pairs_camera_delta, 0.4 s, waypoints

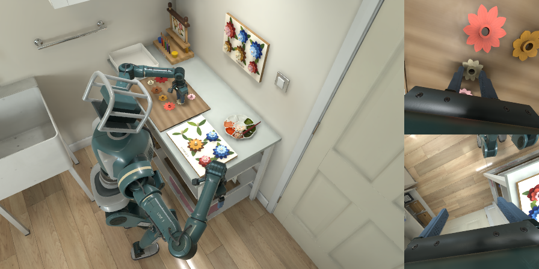R 53 262 1265, -2 62 79, -40 -73 56, 110. L -138 -225 1839, -3 62 78, -59 -64 49, 34. Base. Camera 1335, 2 -62 -78

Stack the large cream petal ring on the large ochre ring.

R: position x=+1 y=-1 z=-1 | L: position x=+0 y=+5 z=+6 rotation rx=+0.2 ry=-0.3 rz=-0.5 | base forward=+0 left=+0 turn_left=+0.0
